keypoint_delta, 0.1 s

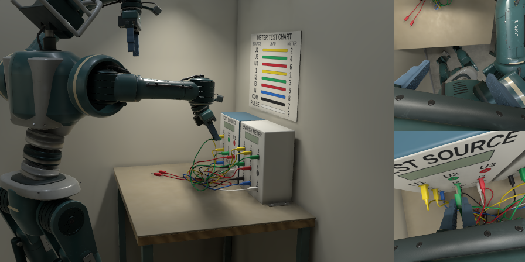R 79 350 1736, 46 88 13, 26 0 -97, 11. L -209 14 1498, 5 99 -14, 1 -14 -99, 110. Base. Camera 520, 0 19 98, 100 -1 0

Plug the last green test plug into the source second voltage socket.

R506506501503500492497500512 L500500500 B500500500
